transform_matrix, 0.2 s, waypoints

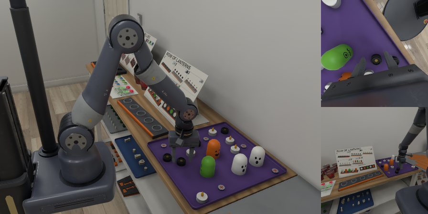R 437 -26 49, 0 -1 -100, -97 25 0, 54. Base. Camera 108 -792 738, 26 84 -48, 96 -28 2
matrix: -0.250 -0.968 0.002 0.437 -0.968 0.250 -0.006 -0.026 0.006 -0.003 -1.000 0.049; gripper: 0.054
base: 0.000 0.000 0.000

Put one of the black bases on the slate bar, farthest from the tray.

matrix: -0.255 -0.967 0.002 0.436 -0.967 0.255 -0.008 -0.029 0.007 -0.004 -1.000 0.046
